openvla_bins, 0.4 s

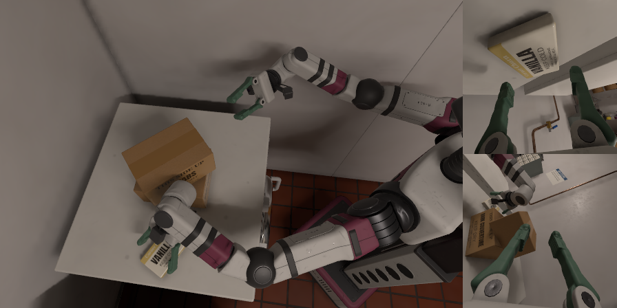R 16 -125 751, -68 60 -42, -37 -77 -51, 36. L -200 269 762, -37 80 47, 78 55 -31, 100. Camera 1700, -3 -46 -89

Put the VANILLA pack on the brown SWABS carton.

128 128 128 128 128 128 91 128 138 148 128 127 125 255
